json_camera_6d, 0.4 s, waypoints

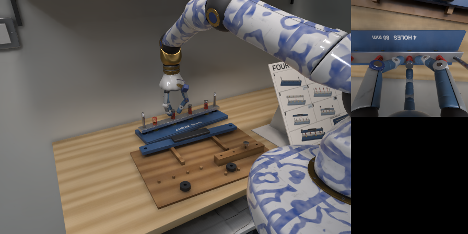R -10 -26 973, 3 89 45, -100 4 -1, 27, tips 0 -22 147, 19 11 147, -18 11 146. Base. Camera 488, -4 -90 -44
{"arm": {"position": [-0.010, -0.026, 0.973], "rotation": [0.023, 0.446, -0.895, -0.999, 0.037, -0.007], "gripper": 0.027, "thumb": [0.000, -0.022, 0.147], "index": [0.019, 0.011, 0.147], "middle": [-0.018, 0.011, 0.146]}, "base": [0.000, 0.000, 0.000]}

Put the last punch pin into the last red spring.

{"arm": {"position": [0.004, -0.050, 0.947], "rotation": [0.023, 0.447, -0.894, -0.999, 0.037, -0.007], "gripper": 0.028, "thumb": [0.000, -0.022, 0.147], "index": [0.019, 0.011, 0.147], "middle": [-0.019, 0.011, 0.146]}, "base": [0.000, 0.000, 0.000]}
